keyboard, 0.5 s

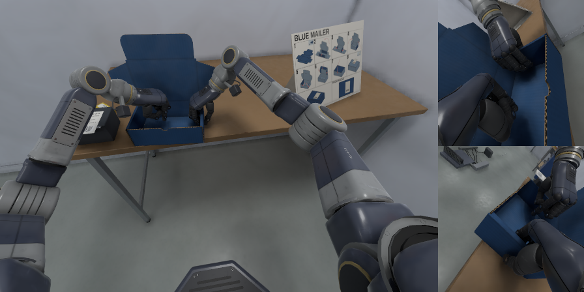R -60 412 493, -1 100 1, -97 -1 -24, 3, tips 16 39 124, 20 58 125, 4 56 123, -12 54 121, -28 56 108. L -199 386 487, 6 98 21, -81 17 -56, 0, tips 21 -44 81, 18 -46 124, 6 -44 74, -10 -40 66, -22 -38 60. Base. Head -8 48. Camera 1241, 0 74 67, 100 0 0

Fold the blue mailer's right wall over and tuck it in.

R> a5 r5 e6 x3 ring 0 -1 -1 L> a3 f40 w2 q2 index -1 -2 1
